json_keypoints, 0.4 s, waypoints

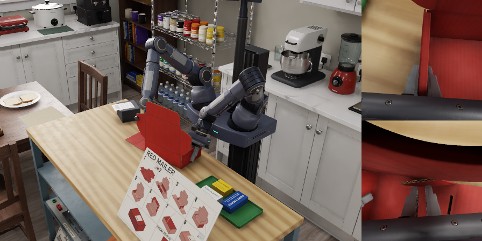R 533 -12 36, 28 63 -72, 41 -76 -51, 12. L 450 164 26, 55 10 -83, 17 -99 0, 9. Base. Camera 1497 1282 1075, -58 -66 -48, -76 65 2
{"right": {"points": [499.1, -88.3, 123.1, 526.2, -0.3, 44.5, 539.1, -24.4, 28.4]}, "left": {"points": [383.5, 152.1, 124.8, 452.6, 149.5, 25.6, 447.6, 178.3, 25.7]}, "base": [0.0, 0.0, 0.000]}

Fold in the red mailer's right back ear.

{"right": {"points": [479.0, -102.5, 175.0, 506.5, -14.4, 96.7, 519.2, -38.5, 80.5]}, "left": {"points": [383.1, 151.5, 121.4, 453.0, 153.5, 23.4, 449.8, 173.2, 23.5]}, "base": [0.0, -0.1, 0.000]}
